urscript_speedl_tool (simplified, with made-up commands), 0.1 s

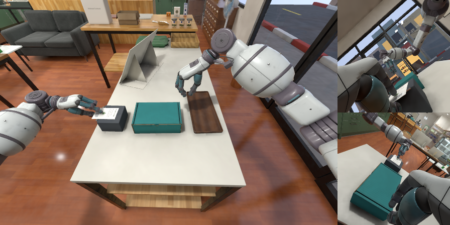R 91 407 511, 0 100 0, -100 0 -1, 10, tips 21 43 153, 30 73 155, 6 73 155. L -360 491 457, 73 68 8, -68 73 2, 8, tips 21 -37 153, 24 -76 155, 8 -54 93. Base. Head 0 47. Camera 1373, 0 73 68, 100 0 0

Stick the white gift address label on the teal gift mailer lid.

right: speedl(in_tool([0.000, 0.000, 0.000, 0.00, 0.00, 0.00]), a=5)
right: rq_move(234)
right: set_thumb([0.000, 0.000, 0.000])
right: set_index([0.000, 0.000, 0.000])
right: set_middle([0.000, 0.000, 0.000])
left: speedl(in_tool([0.001, 0.002, -0.007, 0.00, 0.00, 0.00]), a=5)
left: rq_move(249)
left: set_thumb([0.002, -0.027, 0.000])
left: set_index([0.000, 0.014, 0.000])
left: set_middle([0.000, 0.000, 0.000])
set_base([0.000, 0.000, 0.00])
set_head([0.00, 0.00])
